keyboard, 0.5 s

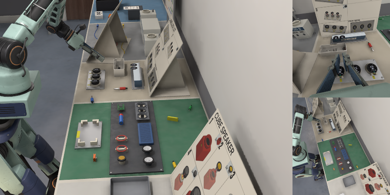R -253 799 1961, 75 65 4, 16 -12 -98, 13. Base. Camera 894, -1 47 88, 100 2 0

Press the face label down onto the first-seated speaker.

> d24 r2 s7 i29 e32 j12
